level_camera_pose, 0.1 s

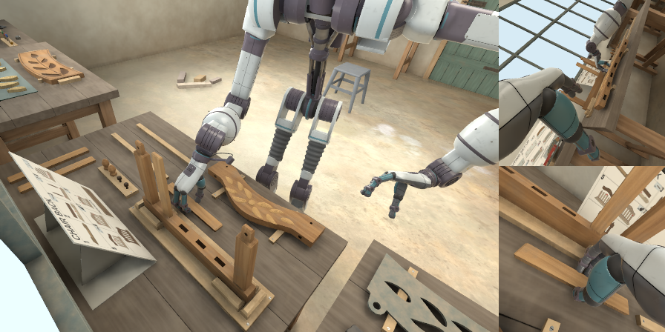R -157 745 651, 0 100 -1, -68 0 -73, 32, tips 22 31 153, 34 83 155, 9 84 154. L 502 659 618, -56 64 -52, 80 58 -16, 119, tips 21 14 152, 33 -129 154, 9 -130 154. Base. Camera 1465, 5 65 76, 100 -7 0
R461686413500600499432500427032t500500500i500500500m500500500 L625665405444564448580558484119t500500500i500500500m500500500 B500500500

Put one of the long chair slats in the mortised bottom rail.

R461687413501600500432501427015t502525493i498486496m499490496 L625665404i499500500m499500500
